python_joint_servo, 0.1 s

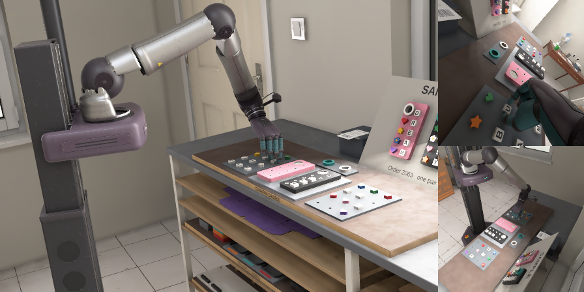R joints -6 72 37 84 98 -74 -30, 548 153 39, 0 0 -100, 34 -94 1, 13, tips 15 27 125, 15 66 126, 7 44 74, -10 40 66, -21 39 60. Torso joints 831. Base. Camera 145 -1604 639, 12 95 -29, 98 -16 -10
arm.servo_j([-0.098, 1.249, 0.652, 1.463, 1.715, -1.299, -0.532])
arm.gripper.move(0.013)
arm.move_thumb(0.015, 0.027, 0.125)
arm.move_index(0.015, 0.066, 0.126)
arm.move_middle(0.007, 0.044, 0.074)
arm.move_ring(-0.010, 0.040, 0.066)
arm.move_little(-0.021, 0.039, 0.060)
torso.move(0.831)
base.move(0.000, 0.000, 0.000)

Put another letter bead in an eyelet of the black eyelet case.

arm.servo_j([-0.098, 1.251, 0.651, 1.461, 1.714, -1.298, -0.531])
arm.gripper.move(0.007)
arm.move_thumb(0.015, 0.033, 0.125)
arm.move_index(0.015, 0.060, 0.126)
arm.move_little(-0.021, 0.039, 0.059)
